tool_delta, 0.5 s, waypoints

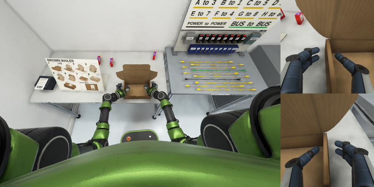R 93 843 477, -1 59 81, 100 0 1, 40, tips 0 -29 145, 12 28 147, -12 28 147. L -148 845 473, 12 49 86, 99 -2 -13, 40, tips 0 29 145, 12 -28 146, -12 -28 147. Base. Camera 1678, 0 91 42, 100 0 0

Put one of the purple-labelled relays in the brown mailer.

R541500448500500500501t500500500i500500500m500501500 L545504452500501500501t500500500i500500500m500499500 B500500500
